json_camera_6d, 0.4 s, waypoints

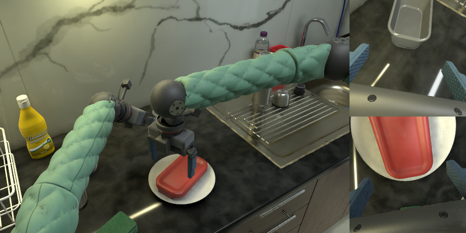R -6 127 786, 3 80 60, 82 33 -48, 110. L -96 1 990, 48 12 87, 81 33 -49, 110. Camera 670, -3 -81 -58
{"right": {"position": [-0.006, 0.127, 0.786], "rotation": [0.577, -0.504, 0.643, 0.816, 0.327, -0.476], "gripper": 0.110}, "left": {"position": [-0.096, 0.001, 0.990], "rotation": [0.345, -0.937, -0.060, 0.805, 0.328, -0.494], "gripper": 0.110}}

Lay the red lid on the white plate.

{"right": {"position": [-0.007, 0.119, 0.781], "rotation": [0.576, -0.510, 0.638, 0.816, 0.322, -0.479], "gripper": 0.110}, "left": {"position": [-0.096, 0.001, 0.991], "rotation": [0.344, -0.937, -0.059, 0.805, 0.327, -0.495], "gripper": 0.110}}
